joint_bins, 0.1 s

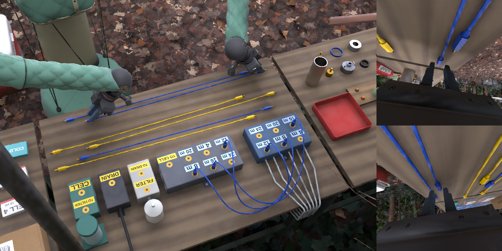R joints 102 18 -123 107 -85 98 3, 651 -81 33, -9 -63 -77, 99 -14 0, 21. L joints 73 69 -87 101 -135 97 -63, 750 633 33, 9 64 -77, -99 14 0, 24. Torso joints 577. Camera 1548 -171 1305, -46 27 -85, 47 88 2

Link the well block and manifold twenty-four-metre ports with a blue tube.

127 128 127 128 127 127 128 48 127 128 128 127 127 127 129 55 128
